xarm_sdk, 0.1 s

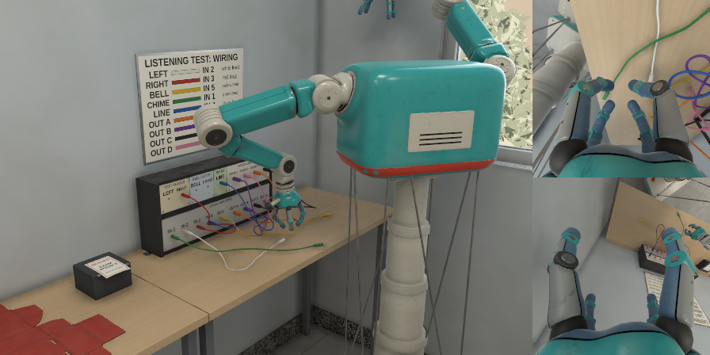R 480 -90 1517, 14 10 -98, -17 98 7, 126, tips 0 -73 123, 72 0 123, 0 72 123, -72 0 123. L 173 326 860, 10 -16 -98, 19 97 -14, 32, tips 0 23 123, 22 0 123, 0 -23 123, -22 0 123. Base. Camera -1316 776 1485, 93 -23 -29, -24 -97 -1
right.set_servo_cartesian([480.2, -89.6, 1517.4, 175.7, 9.1, -171.1])
right.set_gripper_position(850)
right.move_thumb(0.0, -72.6, 123.2)
right.move_index(72.4, 0.0, 123.3)
right.move_middle(0.0, 72.4, 123.3)
right.move_ring(-72.4, 0.0, 123.3)
left.set_servo_cartesian([172.7, 326.2, 860.4, -172.1, 7.2, 169.8])
left.set_gripper_position(213)
left.move_thumb(0.0, 22.5, 123.4)
left.move_index(22.2, 0.0, 123.1)
left.move_middle(0.0, -22.5, 122.9)
left.move_ring(-22.4, 0.0, 123.1)
base.move(0.0, 0.0, 0.0)

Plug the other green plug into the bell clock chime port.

right.set_servo_cartesian([480.1, -89.7, 1517.5, 175.7, 9.1, -171.1])
right.move_middle(0.0, 72.3, 123.3)
left.set_servo_cartesian([178.8, 268.5, 843.7, -172.3, 7.1, 154.2])
left.set_gripper_position(215)
left.move_thumb(0.0, 22.6, 123.3)
left.move_index(21.8, 0.0, 123.0)
left.move_middle(0.0, -22.1, 122.8)
left.move_ring(-21.7, 0.0, 123.0)
base.move(-0.2, 0.1, 0.0)
